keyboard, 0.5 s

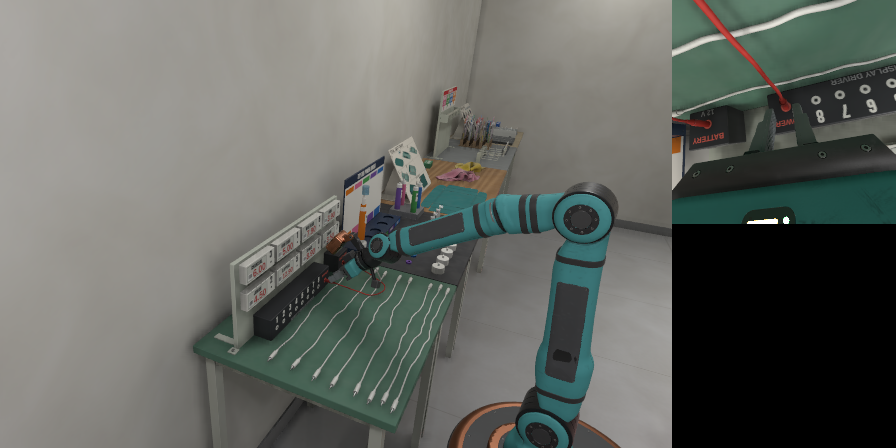R 30 742 1285, -66 67 33, -45 -1 -89, 24. Base. Camera 795, 2 39 92, 100 -5 0

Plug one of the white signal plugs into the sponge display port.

> d79 r30 w14 k4 e15 l5
